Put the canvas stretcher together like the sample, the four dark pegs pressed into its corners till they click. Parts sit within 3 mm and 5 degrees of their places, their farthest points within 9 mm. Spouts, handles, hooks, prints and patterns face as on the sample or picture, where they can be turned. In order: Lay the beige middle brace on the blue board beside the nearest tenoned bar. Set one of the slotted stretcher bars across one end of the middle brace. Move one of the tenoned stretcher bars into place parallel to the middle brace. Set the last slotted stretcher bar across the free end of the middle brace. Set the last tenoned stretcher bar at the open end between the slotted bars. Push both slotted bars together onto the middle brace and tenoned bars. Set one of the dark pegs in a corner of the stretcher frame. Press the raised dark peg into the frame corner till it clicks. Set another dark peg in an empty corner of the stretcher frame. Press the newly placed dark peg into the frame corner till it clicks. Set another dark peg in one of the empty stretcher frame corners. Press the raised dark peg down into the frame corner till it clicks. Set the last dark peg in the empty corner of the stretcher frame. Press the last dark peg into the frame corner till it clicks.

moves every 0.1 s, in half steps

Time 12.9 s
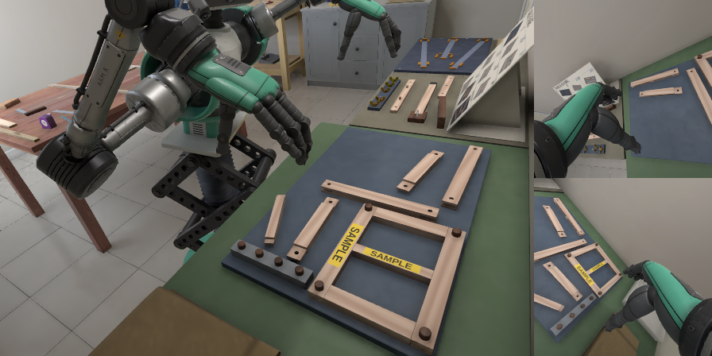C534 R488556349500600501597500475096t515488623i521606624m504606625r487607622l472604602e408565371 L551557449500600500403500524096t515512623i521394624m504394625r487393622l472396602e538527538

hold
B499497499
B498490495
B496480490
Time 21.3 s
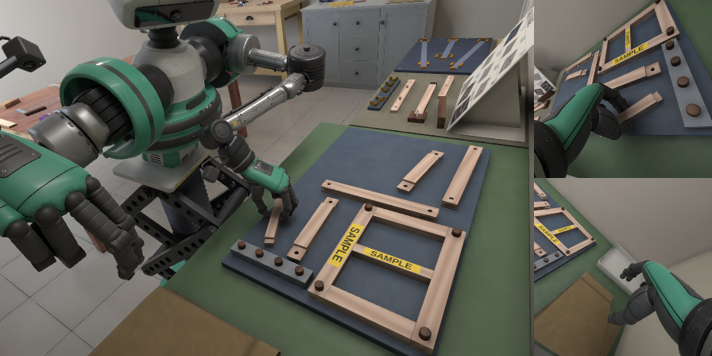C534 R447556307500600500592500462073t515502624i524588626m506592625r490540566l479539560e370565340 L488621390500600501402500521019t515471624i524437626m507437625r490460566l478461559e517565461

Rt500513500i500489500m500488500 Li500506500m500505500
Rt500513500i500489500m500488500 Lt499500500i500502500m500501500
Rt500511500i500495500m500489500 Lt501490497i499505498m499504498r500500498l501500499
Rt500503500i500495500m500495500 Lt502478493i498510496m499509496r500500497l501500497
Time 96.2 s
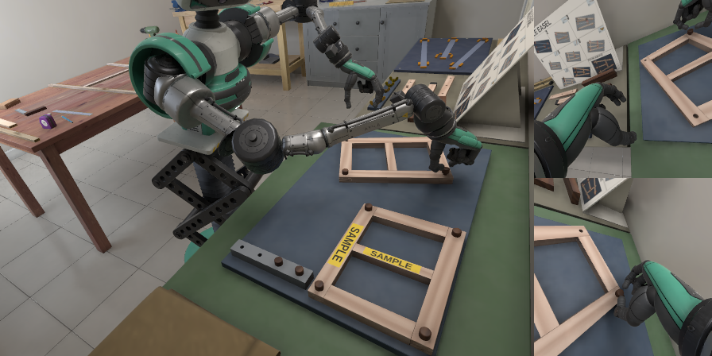C534 R590617412501600500594499533008t517530607i518561609m507545563r490543556l479541551e483582396 L561607492498598482402501521064t515493624i524414625m507414625r490459566l479461560e530547591

R470502487t500498499m500498507r500498506l500498505
R488506493m500499507r500499504
R498514499m500500506r500500503
R500518500r500500502l500501503
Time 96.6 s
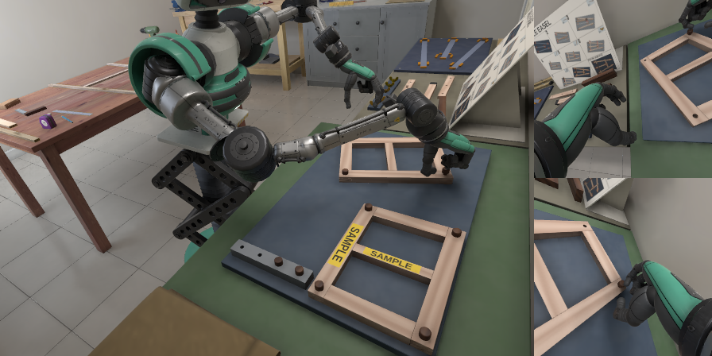C534 R585618409501600500594499533013t517527606i517567608m507543572r490540561l478539556e480584394 L561607492498598482402501521064t515493624i524414625m507414625r490459566l479461560e530547591

R498520499
R497526498i500500501r500500502l501500502
R497534498i500501502r500500502l500500501
R497540498i499501503r500500502l500500501
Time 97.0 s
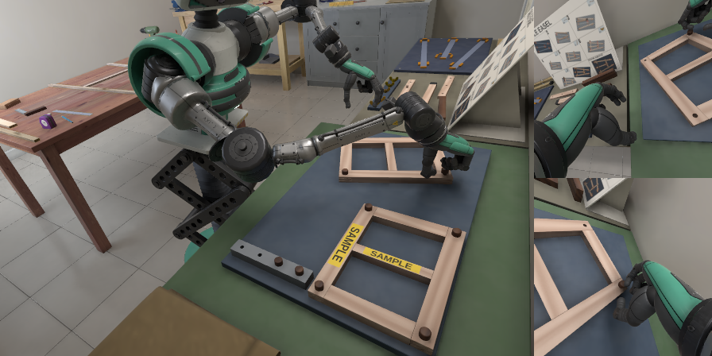C534 R586619409503600501594497533013t517527606i518566604m507544574r490540564l479540558e479585394 L561607493498598482402502521064t515493624i524414625m507414625r490459566l479461560e530547591

R495544497i499502505r500500502l500500501
R493548496i499503506
R493548496i498504507
Ri498504508
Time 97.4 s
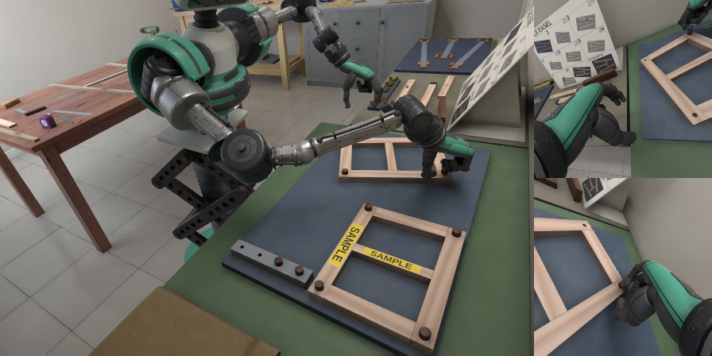C534 R586619410505600501594495533012t517527606i518565603m507544574r490540565l478540559e479586394 L560607493498598482402502521064t515493624i524414625m507414625r490459566l479461560e530547591

Ri498505509
Ri498505508
R493538496i498507509
R495524497t500499500
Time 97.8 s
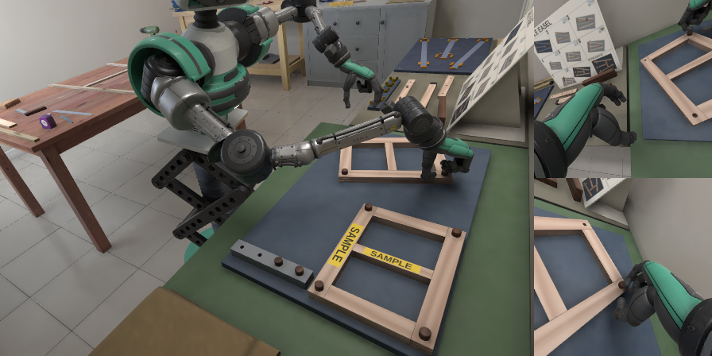C534 R586620409505600502594495532012t517527606i518565605m507544574r490540566l478540559e479586394 L560607493498598482402502521064t515493624i524414625m507414625r490459566l479461560e530547591

R495504497i498508509
R491472492
R479442485
R450440471i499503500
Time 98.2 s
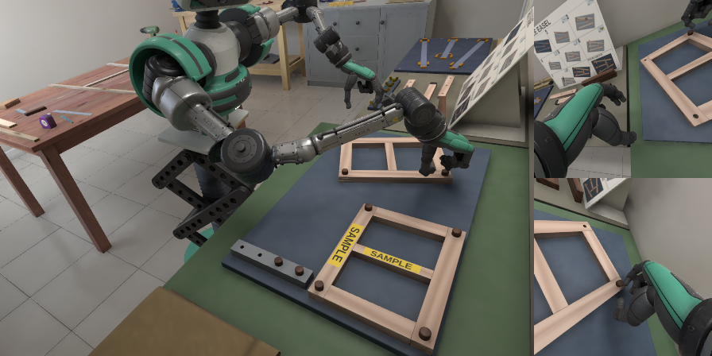C534 R584614408501600501594499533017t517526606i516572614m507544574r490540566l478540559e478584392 L561607492498598482402501521064t515493624i524414625m507414625r490459566l479461560e530547591

R417460456i501496495
R399486447i501495494
R395498445e402502447
R396502443
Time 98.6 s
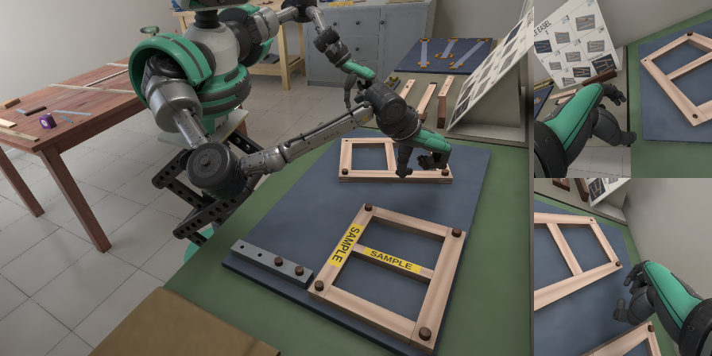C534 R565609398501600500595499533015t517526606i517568608m507544574r490540566l478540559e461584381 L561607492498598482402502521064t515493624i524414625m507414625r490459566l479461560e530547591

R396500443
R395500445
R395500445
R396500443
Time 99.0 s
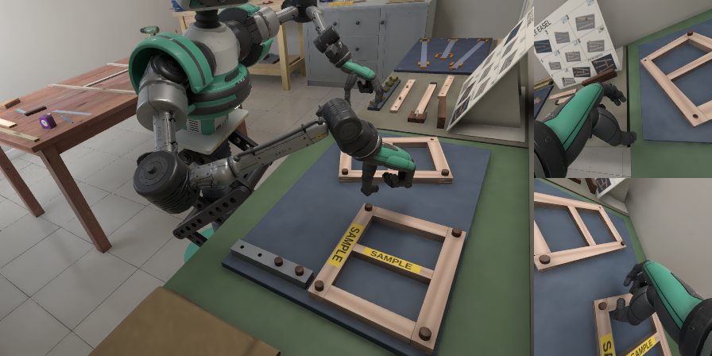C534 R544609386502600500595499532015t517526606i517568608m507544574r490540566l478540559e439581373 L561607492498598482402501521064t515493624i524414625m507414625r490459566l479461560e530547591

R396502443
R395502442
R395500442
R398498445501498503500
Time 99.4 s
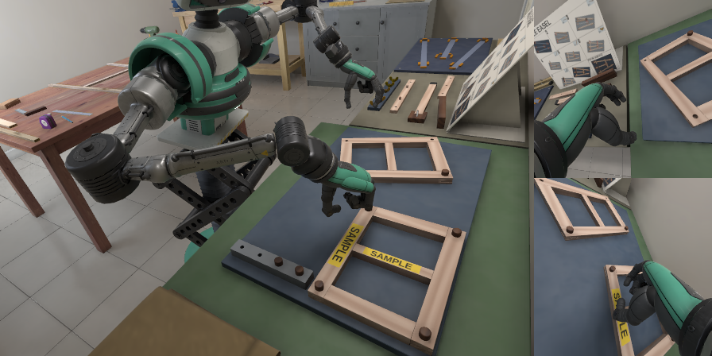C534 R522610374501600500595499532015t517526606i517568608m507544574r490540566l478540559e416565370 L561607492498598482402501521064t515493624i524414625m507414625r490459566l479461560e530547591

R400498446e432336520
R398498445e446358533
R396500441500502500500
R403510445
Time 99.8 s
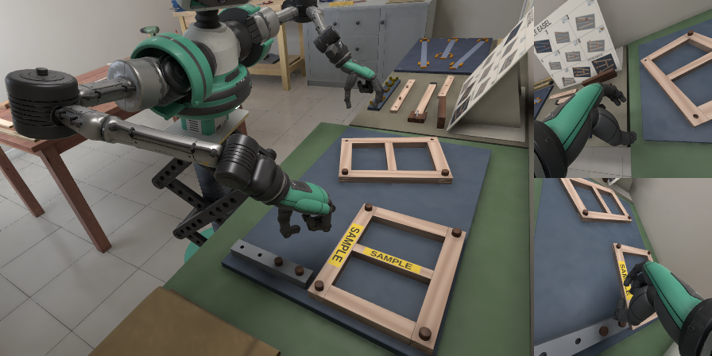C534 R502610362501600500594499533015t517526606i517568608m507544574r490540566l478540559e403537376 L561607493498598482402502521064t515493624i524414625m507414625r490459566l479461560e530547591

R414526454
R447536471
R478536487
R497526498
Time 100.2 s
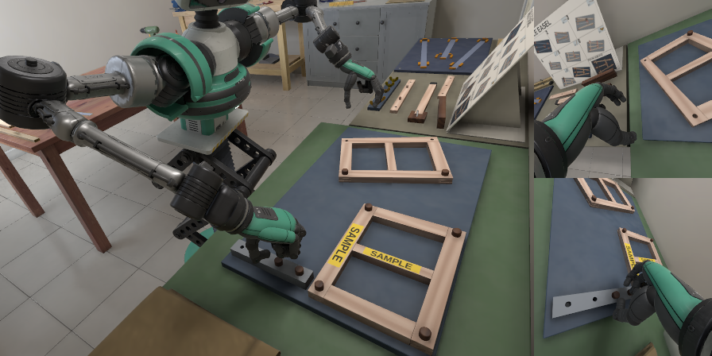C534 R490616355501600501594498533015t517526606i517568608m507544574r490540566l478540559e399535379 L561607492498598482402501521064t515493624i524414625m507414625r490459566l479461560e530547591

hold
hold
hold
R499506502
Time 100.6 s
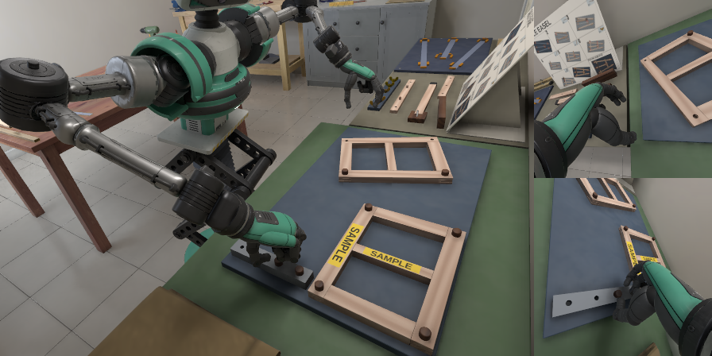C534 R490617355501600501594499533015t517526606i517568608m507544574r490540566l478540559e399535378 L561607492498598482402501521064t515493624i524414625m507414625r490459566l479461560e530547591

R500512500
R500516500
R500516500
R499514502
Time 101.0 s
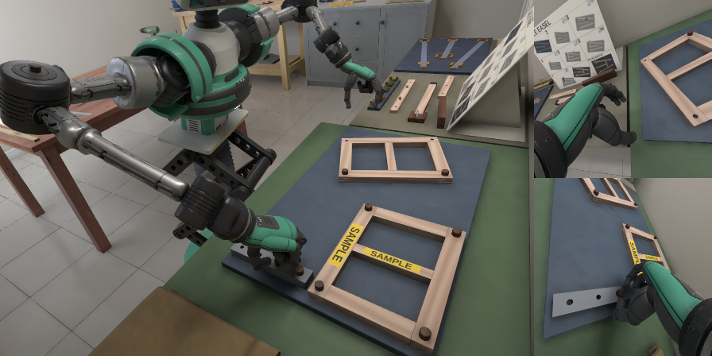C534 R490620355501600501594499533015t517526606i517568608m507544574r490540566l478540559e400537378 L561607492498598482402501521064t515493624i524414625m507414625r490459566l479461560e530547591

R500510500
R500504500
hold
hold
hold
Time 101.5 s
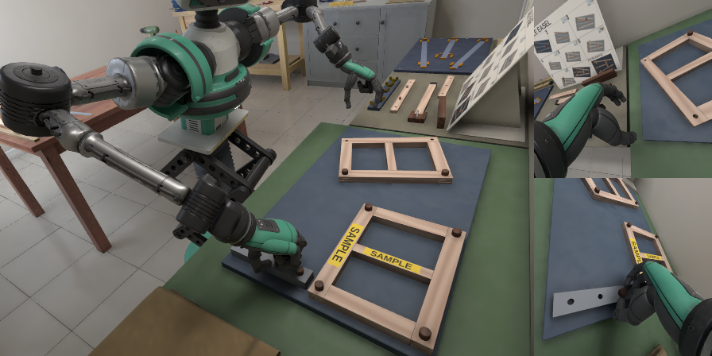C534 R490622355501600501594499533015t517526606i517568608m507544574r490540566l478540559e400537378 L561607492498598482402501521064t515493624i524414625m507414625r490459566l479461560e530547591

Rt501503500i501495499
hold
Ri501495500
Rt500503500i500495500
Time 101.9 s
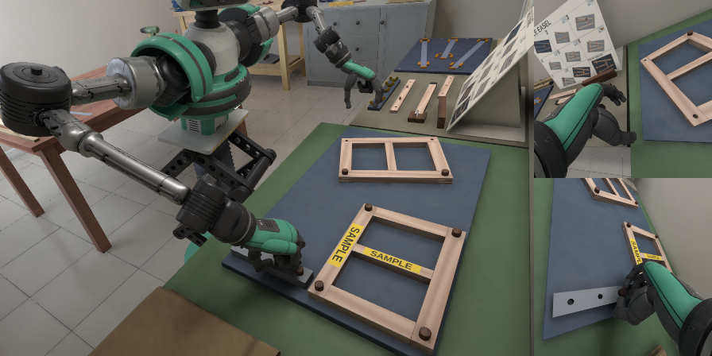C534 R490622355501600501594499533009t518529606i518563608m507544574r490540566l478540559e400537378 L561607492498598482402501521064t515493624i524414625m507414625r490459566l479461560e530547591

Ri500496500
Rt500503500i501495500
Rt500503500i501495500
Rt500504500i500501500
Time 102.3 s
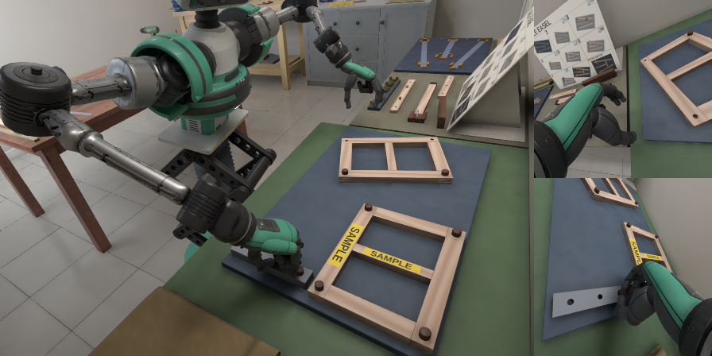C534 R490622355501600501594499533004t517532607i519559608m507544574r490540566l478540559e400537378 L561607492498598482402501521064t515493624i524414625m507414625r490459566l479461560e530547591

Rt500500499i500499499
Rt500503498i500496497m500500498r500500498l501500498
Rt501505497i501492496m500500497r500500497
Rm500500497l501500497
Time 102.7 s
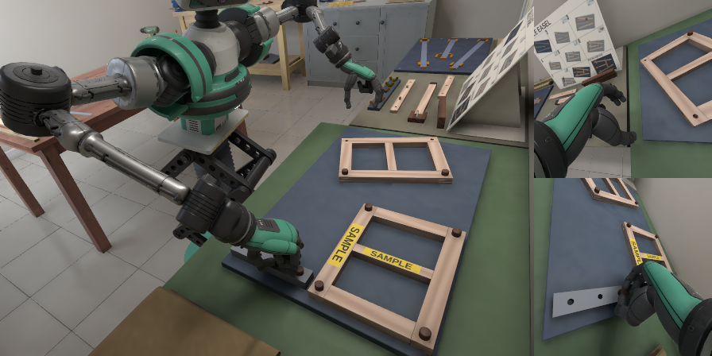C534 R490622355501600501594499533003t518533606i518559608m507544572r490540563l479540558e400537378 L561607492498598482402501521064t515493624i524414625m507414625r490459566l479461560e530547591

R500494500t501506498i502492497m500500497r500500497
R500486500t500503499i501494498m500500497r500500497l500500498
R500472500t500501499i501496498m500500497l500500498
R499462502m500500497r500500497l500500498
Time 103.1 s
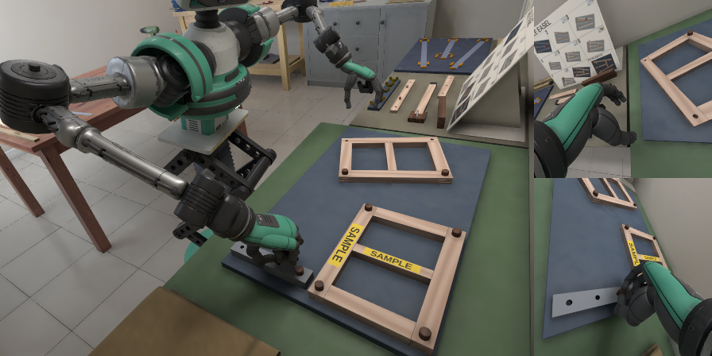C534 R490618355501600500594499533003t518533606i518559608m507544568r491540560l479540555e400536378 L561607492498598482402501521064t515493624i524414625m507414625r490459566l479461560e530547591

R500458504m500500497r499501498l500501498
R504460509
R516466528e500478507
R532478560e506476506
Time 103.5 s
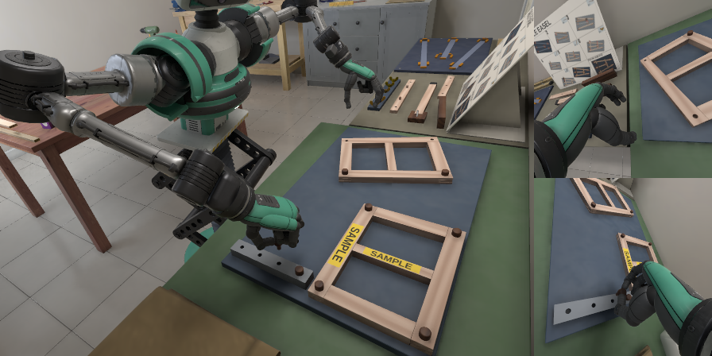C534 R492610359501600500594499533003t518533606i519559608m507544565r490541559l478541553e398532380 L561607492498598482402501521064t515493624i524414625m507414625r490459566l479461560e530547591

R546490587e513478501
R552498600
R555500604
R554500606t500502499i501495497r500501500
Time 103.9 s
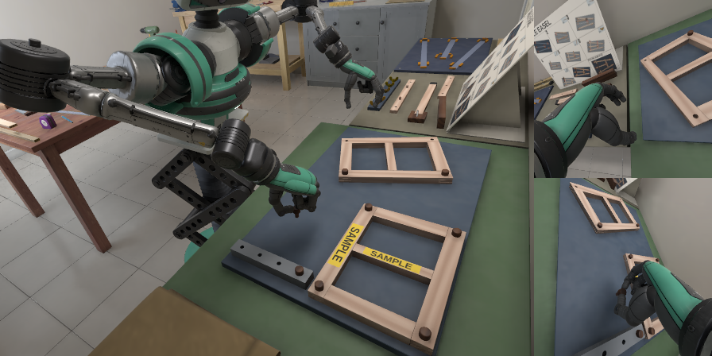C534 R502610380500600500595500533003t518533606i519559608m507544565r490541559l478541553e403528379 L561607492498598482402501521064t515493624i524414625m507414625r490459566l479461560e530547591

R554500606t500503499i501494497m500501499r500501499l500500499e551478488
R555498604i501493497l500501498e565466492
R556500605t500504498i501493496m500501498r500501498e584448499
R555498607t500505498i501492496
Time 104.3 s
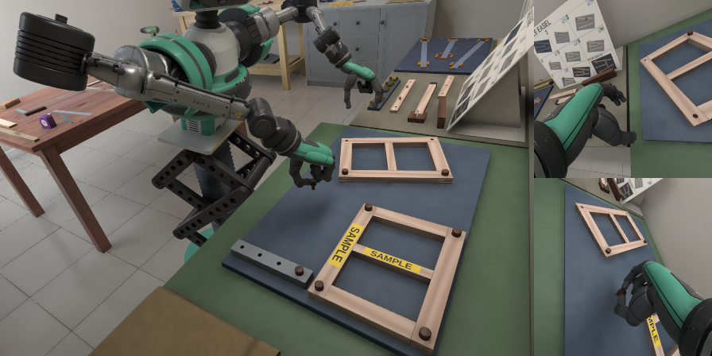C534 R513610401500600500595500532004t518533606i519559608m507545564r490542557l478542552e416521378 L561607492498598482402501521064t515493624i524414625m507414625r490459566l479461560e530547591

R554498606i501492495r500501498e624412538
R550500604m500500499e623422552
R547502605503498499500e601468529
R549504606e576528489
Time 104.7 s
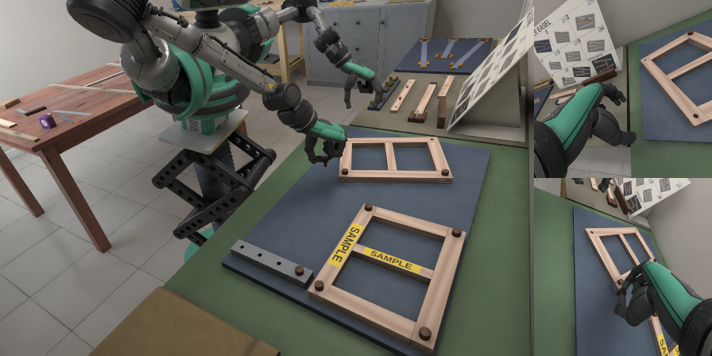C534 R523610423499600500595501533004t518533606i518559608m507545563r490543556l478542551e440507386 L561607493498598482402501521064t515493624i524414625m507414625r490459566l479461560e530547591

R554500601e571558470
R555498600e580564478
R556496602e589556495
R555498604499502497500e596556510
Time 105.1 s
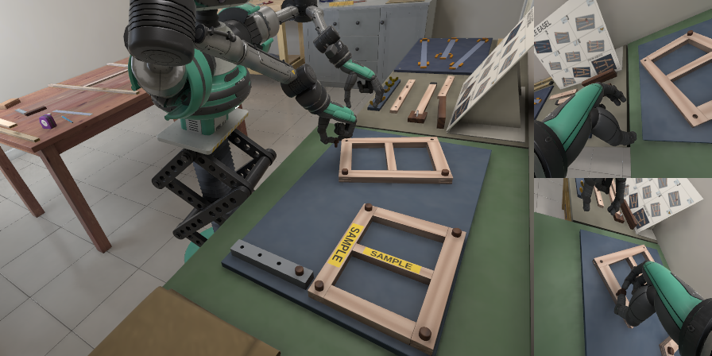C534 R533610445499600500595501532004t518533606i518559608m507545563r490543556l478542551e458518383 L561607492498598482402501521064t515493624i524414625m507414625r490459566l479461560e530547591

R554500601e594556518
R548508588e585558522
R540516574501502498500e571592509 Le499502502
R525528547e548598498
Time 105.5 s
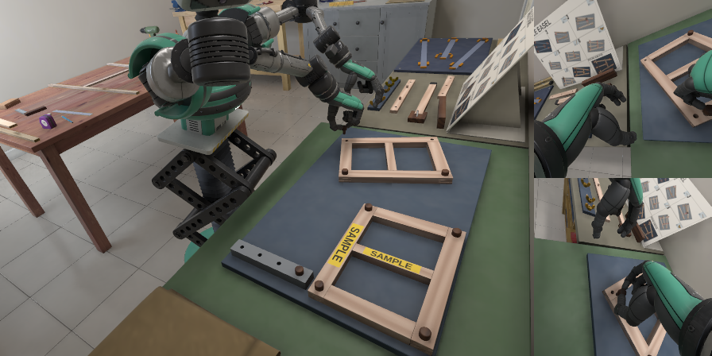C534 R542612462499600500595501531004t518533606i518559608m507545563r490543556l478542551e476532387 L561607493498598482402501521064t515493624i524414625m507414625r490459566l479461560e530547591

R512532519e523582493
R503522502
Rt499503498i501494496
R501500498t499501499i501495497m500500501
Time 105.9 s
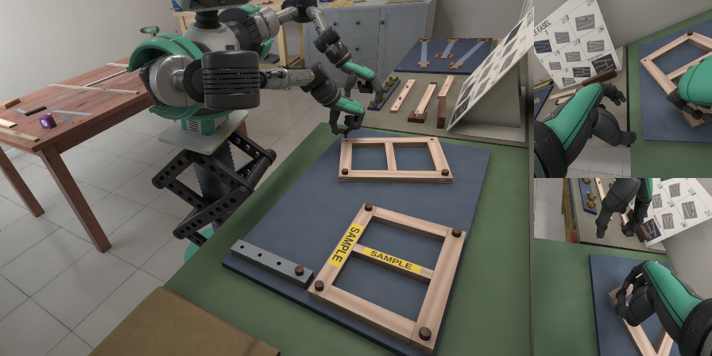C534 R543616463500600500595500531004t518533606i518559608m507545563r490543556l478542551e479543386 L561607492498598482402501521064t515493624i524414625m507414625r490459566l479461560e530547591

Rm500500502r500500501l501500501
Rr500500502l501499501
Rm500499502
hold
R499500497
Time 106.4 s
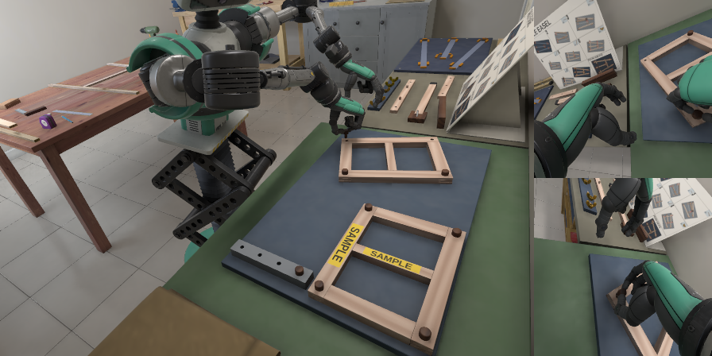C534 R543616463500600499595500531004t518533606i518559608m507544565r490542558l479541552e479543386 L561607492498598482402501521064t515493624i524414625m507414625r490459566l479461560e530547591

hold
hold
hold
R501500498
R501502494e499492502
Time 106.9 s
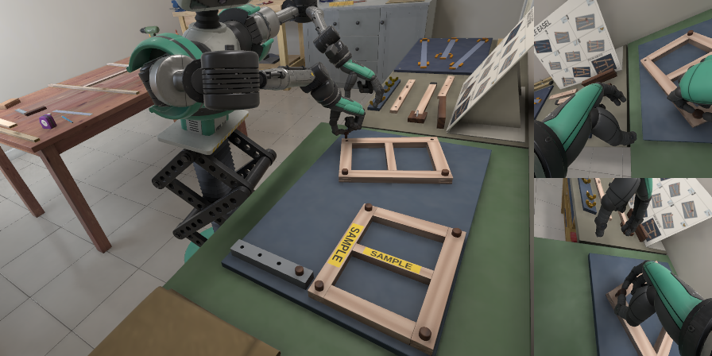C534 R543616463500600499595500531003t518533606i518559608m507544565r490542558l479541552e478543385 L561607492498598482402501521064t515493624i524414625m507414625r490459566l479461560e530547591

R501504494e499490502
R502502497
R499506497
R498508499
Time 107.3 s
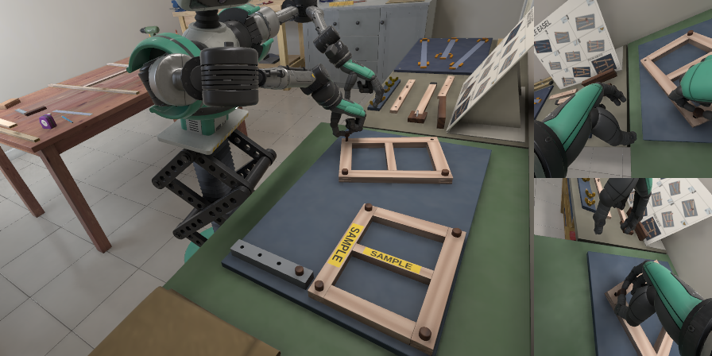C534 R543617462500600499595500531003t518533606i518559608m507544565r490542558l479541552e478541386 L561607492498598482402501521064t515493624i524414625m507414625r490459566l479461560e530547591

R500508500
R500506500
R500504500
hold
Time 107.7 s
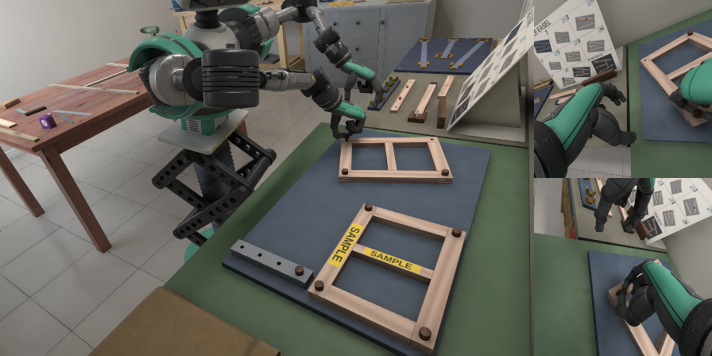C534 R543619462500600499595500531003t518533606i518559608m507544565r490542558l479541552e479542386 L561607492498598482402501521064t515493624i524414625m507414625r490459566l479461560e530547591

hold
R499504502502488501500t500504499i502493496m500500501r500499501l500500501
R499508502503478499500t500508497i502489494e496488500
R500512500502476501500t500510495i502487492m500501499r500500499l500501500e495490497
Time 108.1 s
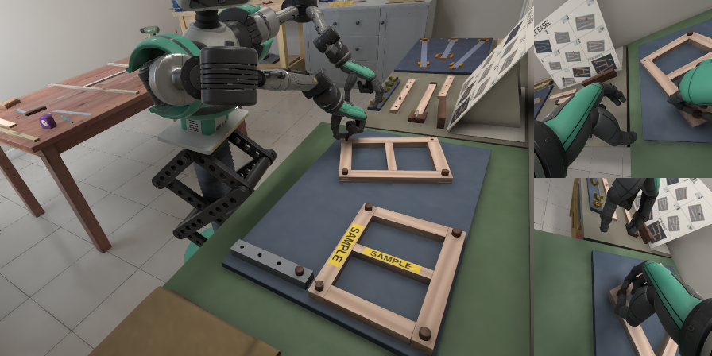C534 R543619462500600501592500540003t517533606i518559608m507544566r490542559l478541553e478541386 L561607492498598482402501521064t515493624i524414625m507414625r490459566l479461560e530547591

R500514500502478501500t501513494i503485491m500501498l500501499
R500516500502484501500t502515492i504483489r500501498l500501498
R500516500502488501500t502517491i504481488m500500498
Rt502519489i505479485
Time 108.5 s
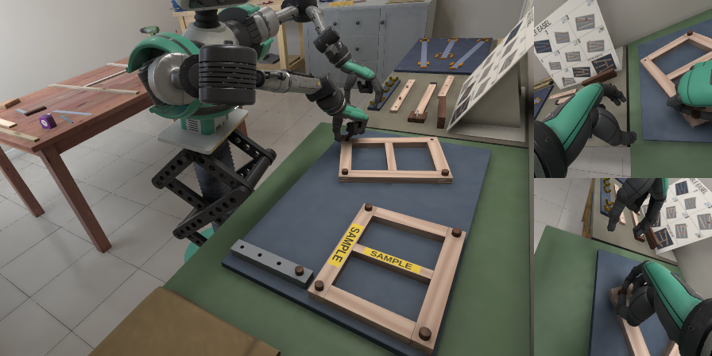C534 R544620462500600502587499550004t517533606i518559608m507545564r490543557l478542551e478541385 L561607492498598482402502521064t515493624i524414625m507414625r490459566l479461560e530547591

R498512499t502521488i505478484r499501499
hold
hold
R498506499t501511495i502487493
R498502499t501500500i500499500r501500500
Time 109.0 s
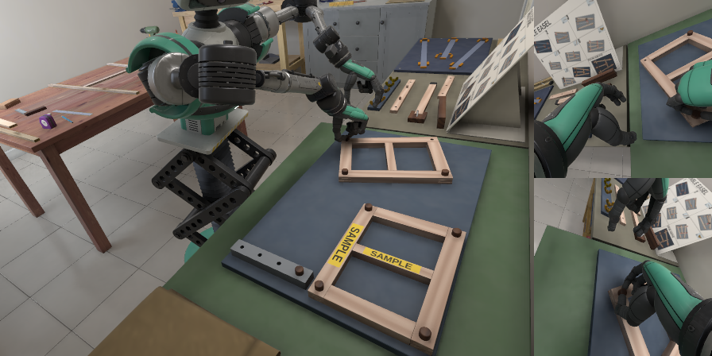C534 R544620462500600502587499550004t517533606i518559608m507545563r489543556l478542551e478541385 L561607492498598482402501521064t515493624i524414625m507414625r490459566l479461560e530547591

R500500500t500499500i500501500
R500498500t500498500i500502500
R500488500t500497501i500502500
R497478498t500496501i500503500
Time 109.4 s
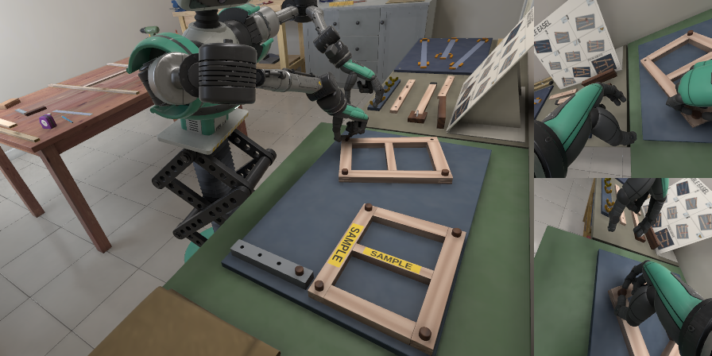C534 R544620462499600502587500550007t517531606i518561608m507545563r491543556l478542551e477540385 L561607492498598482402501521064t515493624i524414625m507414625r490459566l479461560e530547591

R481480489498500499500t500495501i499507500m500499504r499499502l500499503
R467488481495500497500t500497500i499506500m500500506r500497504
R474498485m499500507r500496505l501498506
R488506493m499500506r500499506l500499503
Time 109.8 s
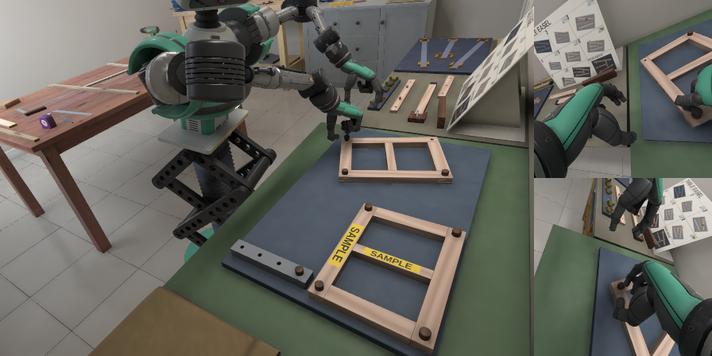C534 R539617459501600500587499550014t517527607i517567608m507544569r490540560l478541554e473538383 L561607492498598482402502521064t515493624i524414625m507414625r490459566l479461560e530547591

R498512499m500499505r500500504l500500503
R500514500r500501503l500500502
R500514500m500500502r500500502
R497518498r500500502
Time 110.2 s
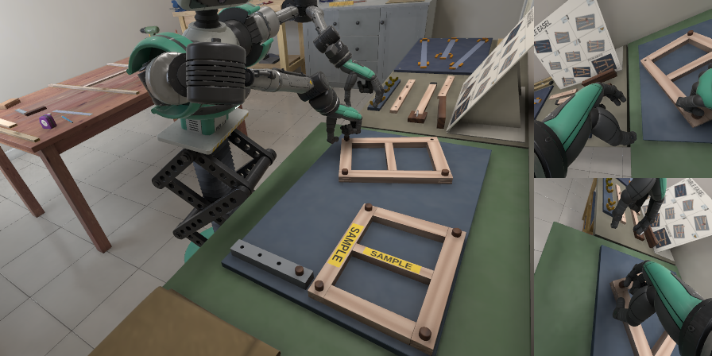C534 R539619459501600500587499550013t517527607i518566606m506543573r490540564l478540558e473539382 L561607493498598482402501521064t515493624i524414625m507414625r490459566l479461560e530547591

R497524498l500500501
R498528496e504518498
R498530496i499502504e505520499
R497532494l501499501
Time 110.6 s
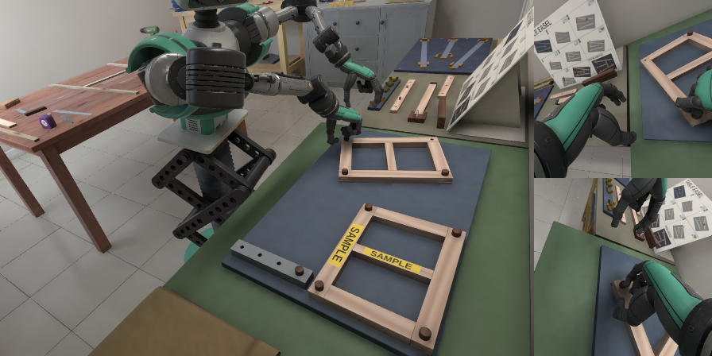C534 R539620459502600500587498550013t517527607i518566605m506544574r490540566l478540559e473541382 L561607493498598482402502521064t515493624i524414625m507414625r490459566l479461560e530547591

Ri499503506
Ri499504507
hold
Ri498505507
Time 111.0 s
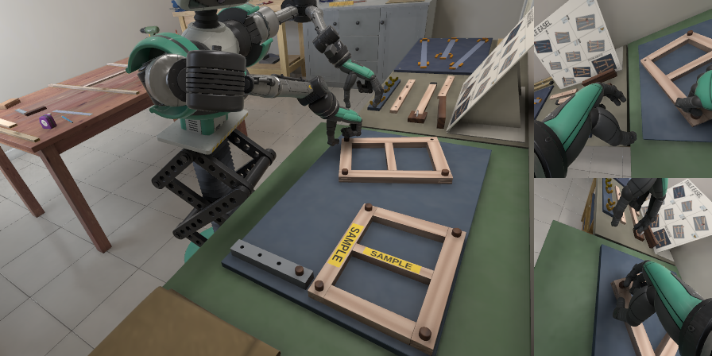C534 R539620459503600501587497550012t517527607i518565605m506544574r490540566l479539560e473541382 L561607493498598482402502521064t515493624i524414625m507414625r490459566l479461560e530547591

Rt500499500i498506507
R495510497i498507508
R496492495i498508508
R496462484497502505500
R493438468498504503500
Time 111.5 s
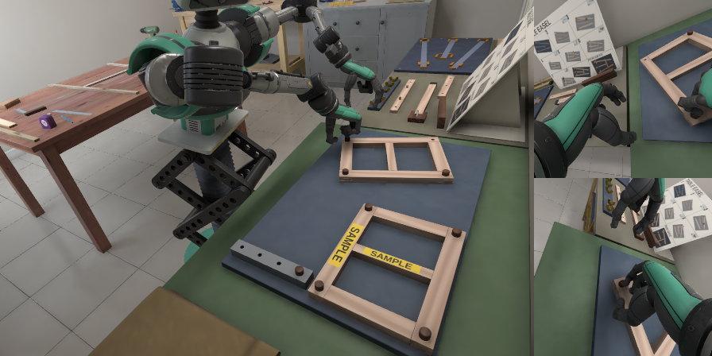C534 R539617458501600500587499549016t517526607i516571613m506544574r490540566l479539560e472538381 L561607492498598482402501521064t515493624i524414625m507414625r490459566l479461560e530547591

R480444439499504502500i500499498
R466470412500504500500i501496495e410480463
R460490395500506500500i501495495
R462498392500506500500
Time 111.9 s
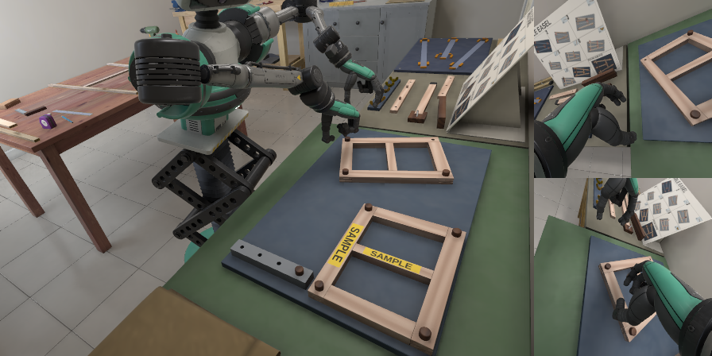C534 R533609442501600500589499546015t517526607i517569609m506544574r490540566l479539560e454534374 L561607492498598482402501521064t515493624i524414625m507414625r490459566l479461560e530547591

R462500392499506502500
R461500393499506502500
R459500392
R459502392497504501500
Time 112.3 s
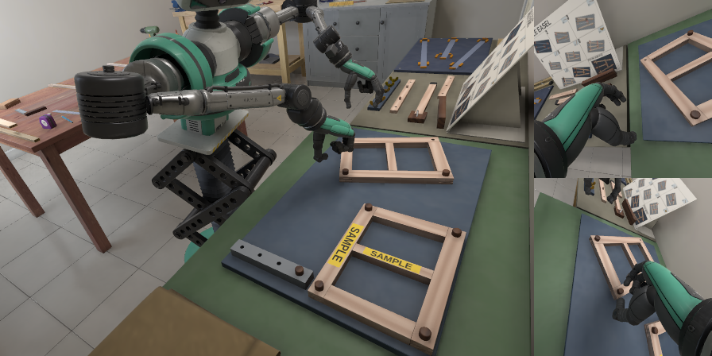C534 R525609420501600500590499543015t517526607i517568608m506544574r490540566l479539560e432542369 L561607492498598482402501521064t515493624i524414625m507414625r490459566l479461560e530547591

R459500392497506501500
R461500393499506502500
R462500392499506502500
R460500391499506502500
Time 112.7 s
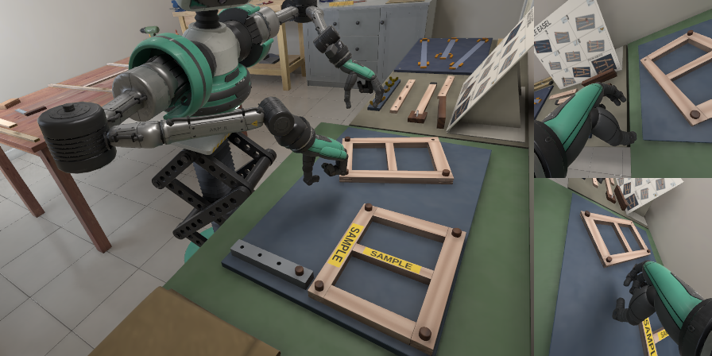C534 R518609401501600500591499540015t517526607i517568608m506544574r490540566l479539560e413554370 L561607492498598482402501521064t515493624i524414625m507414625r490459566l479461560e530547591

R460500391499506502500
R459500392499506502500e459530515
R459500392
R459502392499504502500
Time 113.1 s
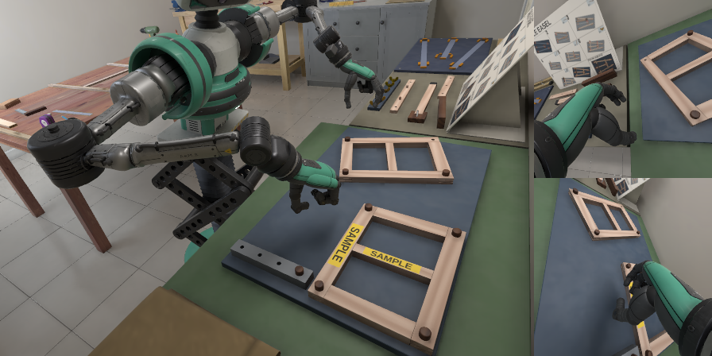C534 R509609379501600501593499537015t517526607i517568608m506544574r490540566l479539560e404561374 L561607492498598482402501521064t515493624i524414625m507414625r490459566l479461560e530547591

R462500392499506502500
R463502394499506502500
R464512404500506500500
R467524418
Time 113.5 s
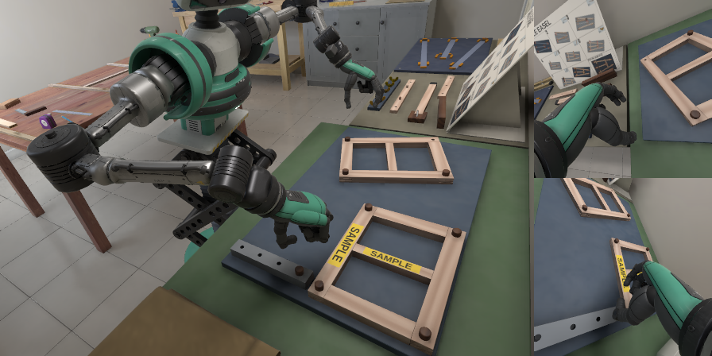C534 R500611354501600501594498533015t517526607i517568608m506544574r490540566l479539560e402564375 L561607492498598482402501521064t515493624i524414625m507414625r490459566l479461560e530547591

R479534448497504501500
R493536477
R499524495
hold
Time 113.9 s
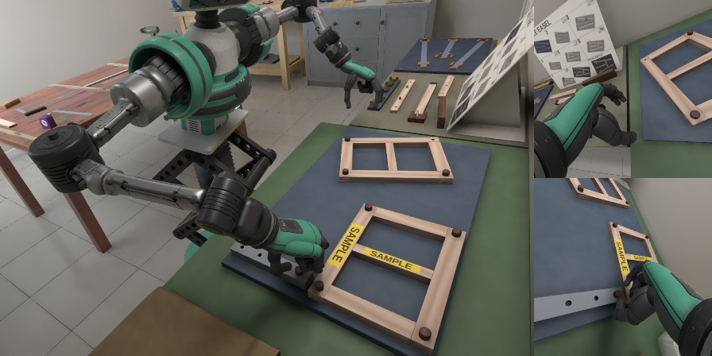C534 R498617347501600500595499531015t517526607i517568608m506544574r490540566l479539560e402564375 L561607492498598482402501521064t515493624i524414625m507414625r490459566l479461560e530547591

hold
hold
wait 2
R501498503
hold
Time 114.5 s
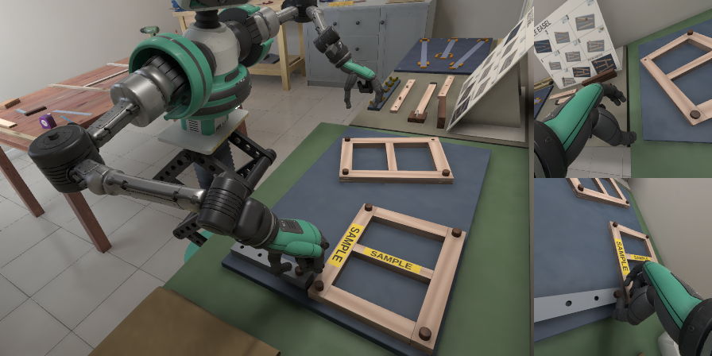C534 R498617348501600500595499531015t517526607i517568608m506544574r490540566l479539560e402564375 L561607492498598482402501521064t515493624i524414625m507414625r490459566l479461560e530547591

hold
hold
R500506500
R499512502
R499518502
